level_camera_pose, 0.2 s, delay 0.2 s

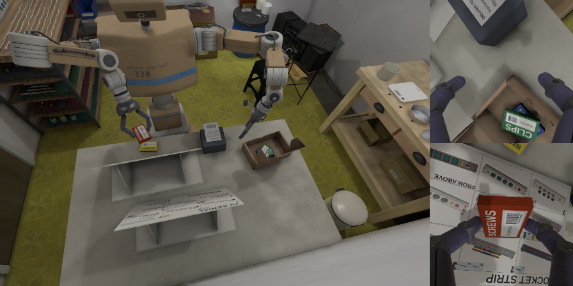R -284 772 515, 29 85 -44, 84 0 54, 50, tips 0 -31 146, 0 35 146. L 191 832 582, -38 91 -17, 39 33 86, 94, tips 0 55 146, 0 -55 147. Base. Camera 973, 5 85 52, 100 -6 0
R429693379529585456584500554050t500500500i500500500 L548708396462591483539533586094t500500500i500500500 B500500500

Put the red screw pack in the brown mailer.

R429693379529585455584500554035t500508498i500486498 B501606528
